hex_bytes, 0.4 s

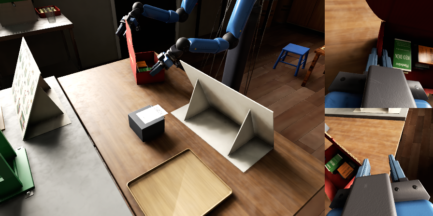R -255 501 1358, -44 50 -75, -86 0 51, 48. L -57 610 1072, -74 64 -19, -25 0 97, 13. Base. Camera 676, 0 63 78, 100 0 0

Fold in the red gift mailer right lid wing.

78B62F73A8788007B47C9800800800800800800FE8800800800
